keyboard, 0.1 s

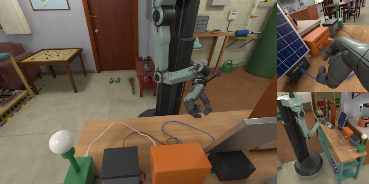R 303 437 445, 29 68 -67, -93 2 -37, 10, tips 22 36 128, 23 77 130, 8 52 89, -14 49 80. Base. Camera 557, -1 55 84, 100 1 0

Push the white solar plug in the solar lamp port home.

> a22 s2 k1 e1
